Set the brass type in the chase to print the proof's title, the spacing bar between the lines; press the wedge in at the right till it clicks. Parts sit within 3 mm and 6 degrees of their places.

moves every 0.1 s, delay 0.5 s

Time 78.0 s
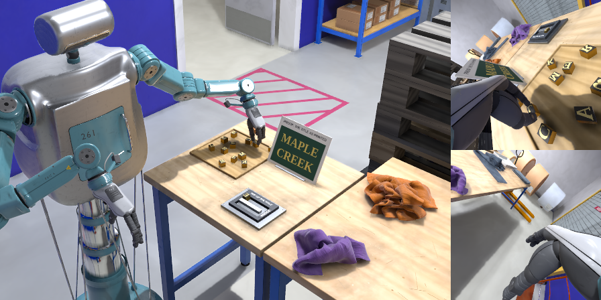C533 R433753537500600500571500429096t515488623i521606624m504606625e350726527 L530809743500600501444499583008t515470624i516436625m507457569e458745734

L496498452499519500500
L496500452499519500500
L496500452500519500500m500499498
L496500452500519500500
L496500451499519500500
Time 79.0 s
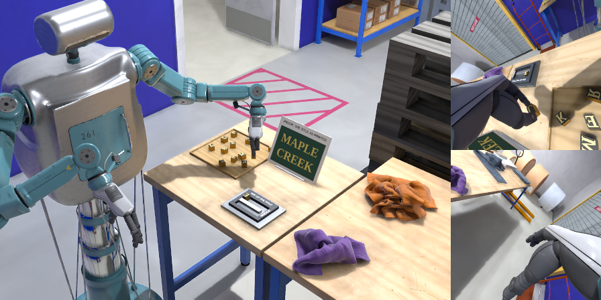C533 R432753537500600500571500429096t515488623i521606624m504606625e350726527 L525799698501600501508499600009t515470624i516436625m507456563e461749729

L496500452499519500500
L496502452499519500500
L496505454500518500500
L497512464500517500500
L497518476500515500500
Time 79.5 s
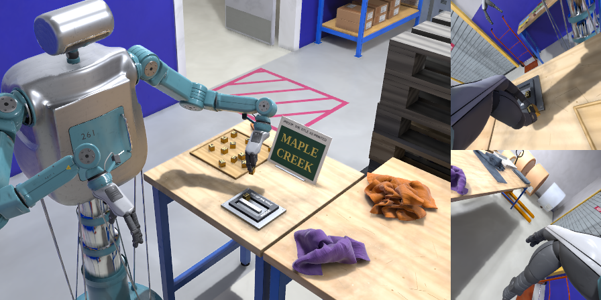C533 R432753537500600500571500429096t515488623i521606624m504606625e350726527 L523799672500600501542499591009t515470624i516436625m507456563e472750718

L499514488499509500500
hold
hold
hold
hold
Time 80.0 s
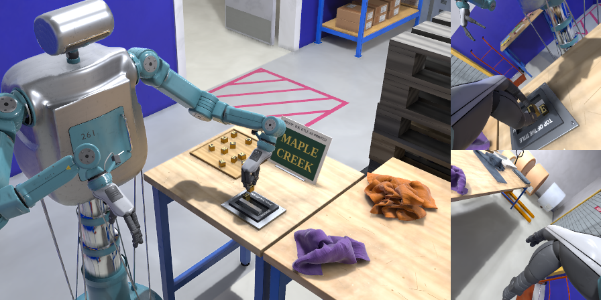C533 R432753537500600500571500429096t515488623i521606624m504606625e350726527 L521804652500600501569499572009t515470624i516436625m507456563e480751702

L499504498506500494500
L498508497511500489500
L497510497509500491500
L499509498505499496500t502488497m500499500
L499506498
